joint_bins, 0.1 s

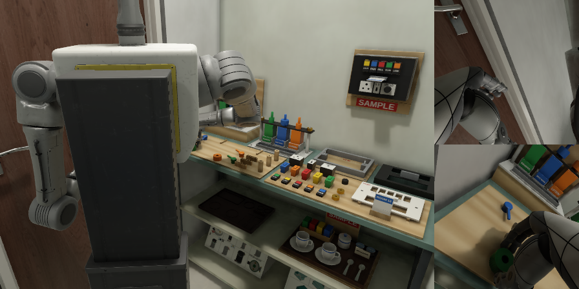R joints 53 28 -76 92 26 -97 117, 660 -110 32, 0 0 -100, 74 -67 0, 41, tips 14 22 134, 26 80 135, 7 80 135, -11 44 71. L joints -6 9 -18 136 -129 -96 -123, 204 319 441, -28 33 90, 0 -94 35, 104, tips 9 10 133, 25 -112 135, 6 -113 135, -11 -113 131. Torso joints 801. Base. Camera -701 -161 612, 92 -5 -39, -6 -100 0

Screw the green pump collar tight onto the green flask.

128 128 128 128 128 128 128 84 129 129 128 128 126 128 128 126 128 128 128 128 128 128 128 128 128 128 128 255 128 128 128 128 128 128 128 128 128 128 128 128 128 128 128 128
